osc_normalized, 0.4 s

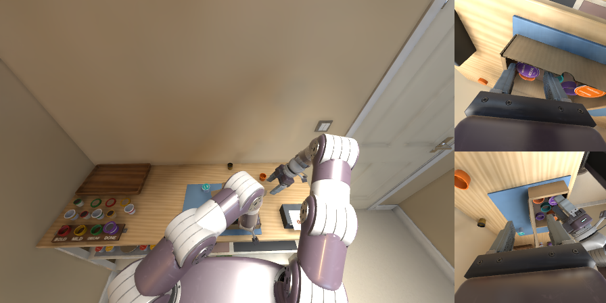R 486 -232 219, -1 46 -89, -100 -2 0, 66. L 382 -125 71, 44 -18 -88, -2 98 -21, 58. Base. Camera 26 -3 902, 72 0 -69, 0 -100 0

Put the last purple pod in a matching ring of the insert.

[0.000, 0.000, 0.000, 0.000, 0.000, 0.000, -0.40, 0.000, 0.098, 0.336, 0.027, -0.006, -0.105, -0.23, 0.000, 0.000, 0.000]
